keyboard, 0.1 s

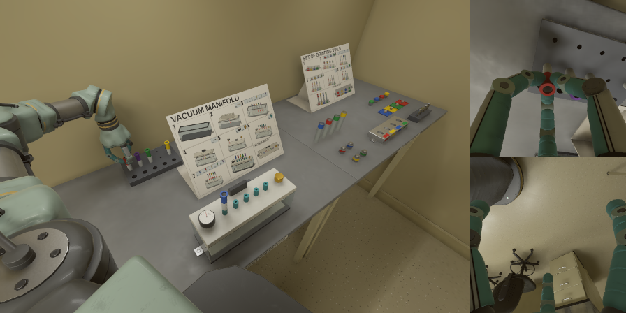R 530 170 -79, 0 100 0, 89 0 -45, 142, tips 0 -84 145, 73 42 146, -72 42 146. L -404 533 565, 0 100 0, 17 0 99, 9, tips 0 12 146, 11 -6 145, -11 -7 145. Base. Head 35 42. Camera 611, 0 68 74, 100 0 0

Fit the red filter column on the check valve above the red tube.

L> d1 r14 s1 x9
